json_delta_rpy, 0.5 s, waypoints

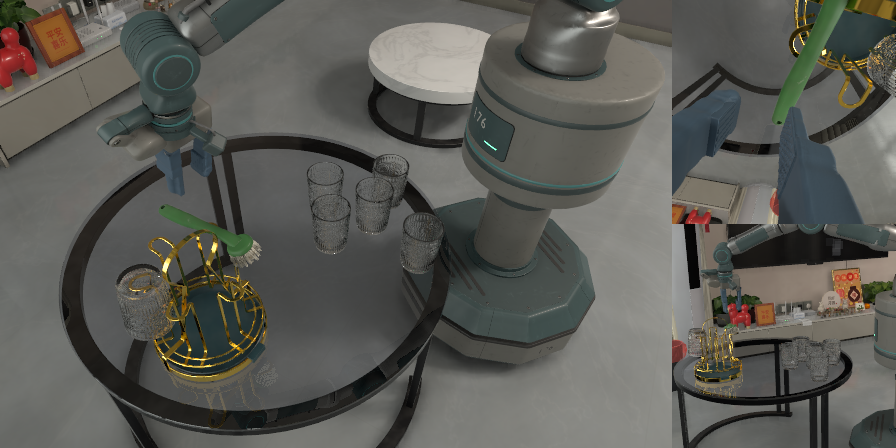R 793 62 255, 9 -21 -97, 84 54 -4, 38. Camera 770 727 789, -25 -66 -71, -94 34 1

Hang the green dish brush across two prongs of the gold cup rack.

{"arm": {"position": {"x": -12.2, "y": -8.4, "z": 31.3}, "rotation": {"roll": 0.0, "pitch": 0.3, "yaw": 0.0}}}
